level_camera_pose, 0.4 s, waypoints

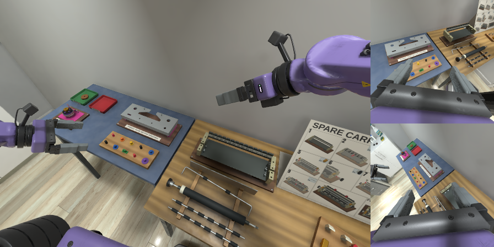R 134 280 359, -52 68 51, 80 18 58, 94. L -357 444 348, 71 56 43, 49 5 -87, 94. Base. Head 17 48. Camera 1517, 0 74 67, 100 0 0
R533570340448568551580518558094 L411611337571556543549505413094 B500500500 E500500

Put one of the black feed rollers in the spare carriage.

R533570340448568551580517558094 L410611337571556543549505413094 B500500478
